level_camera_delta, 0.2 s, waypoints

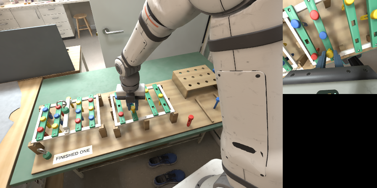R -54 498 420, 0 100 0, 100 0 -1, 21. Base. Camera 632, -2 70 71, 100 3 0

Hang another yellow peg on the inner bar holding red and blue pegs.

R500523500500500500495 B500500500
